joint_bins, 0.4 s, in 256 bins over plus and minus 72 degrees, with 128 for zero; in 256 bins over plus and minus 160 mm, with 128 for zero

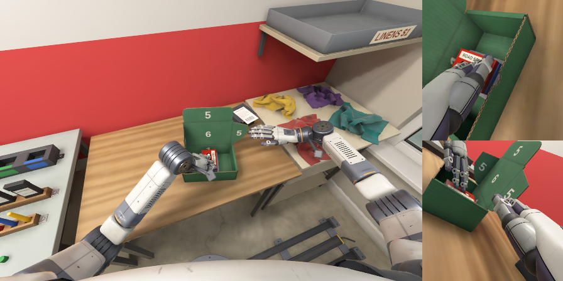R joints 32 45 -33 67 121 -71 -89, 560 -266 805, 10 49 -86, 21 84 50, 29, tips 56 104 74, 27 144 97, 4 153 102, -18 144 97, -40 123 85. L joints 19 14 -40 117 19 -97 16, 424 33 800, -18 11 -98, -83 52 21, 30, tips 56 -104 75, 27 -141 100, 4 -155 99, -18 -146 96, -40 -123 85. Torso joints 672. Base. Camera 127 -3 1379, 64 -3 -76, -5 -100 0

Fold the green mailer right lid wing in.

140 110 127 103 126 118 116 77 128 128 128 128 128 128 128 128 128 128 128 128 128 128 128 127 128 127 126 127 131 128 77 128 128 128 128 128 128 128 127 127 128 128 128 128 128 128 128 128 128 128
